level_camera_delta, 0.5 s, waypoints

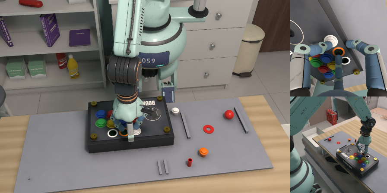R -44 721 581, 2 100 0, -80 2 -60, 36, tips 0 -24 143, 23 14 147, -24 14 147. Base. Camera 1583, 0 70 71, 100 -1 0

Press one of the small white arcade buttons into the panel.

R497499499499499502504t500494506i499499500m500500500 B499500500
